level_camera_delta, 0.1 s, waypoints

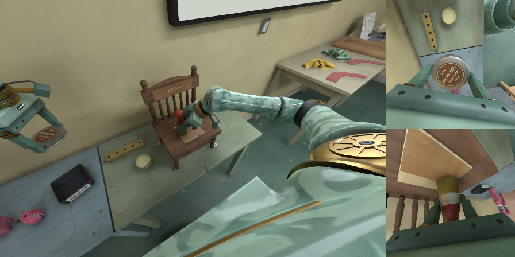R -58 425 382, -68 73 9, -13 0 -99, 44. L -428 305 229, 1 100 -2, 17 -2 -99, 83. Base. Head -31 50. Camera 651, 0 76 64, 100 0 0

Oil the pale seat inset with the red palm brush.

R490504528499500500490 L500500500499500500490 B500501500 E501500
